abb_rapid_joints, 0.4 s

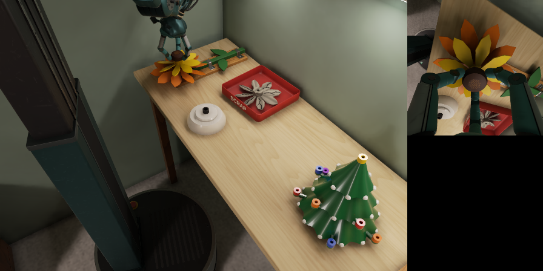R joints -60 33 47 29 -107 49, 244 388 116, 0 0 -100, 97 22 0, 45, tips 0 -31 152, 26 15 152, -27 16 152. Torso joints 840. Base. Camera 138 -679 805, 11 67 -73, 97 -23 -6
MoveAbsJ [-60.1,32.7,47.4,29.5,-107.3,49.2], vmax, fine, tool0;
g_MoveTo 45.1;
Set_thumb [0.0,-31.3,152.2];
Set_index [26.2,15.1,152.1];
Set_middle [-26.9,15.5,152.5];
Set_torso [840.3];
Set_base [0.0,0.0,0.0];

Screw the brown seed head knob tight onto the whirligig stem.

MoveAbsJ [-57.5,19.6,69.6,39.8,-86.3,93.0], vmax, fine, tool0;
g_MoveTo 27.4;
Set_thumb [0.0,-19.3,148.2];
Set_index [11.2,6.1,146.1];
Set_middle [-10.9,6.6,145.5];
Set_base [0.1,0.0,0.0];
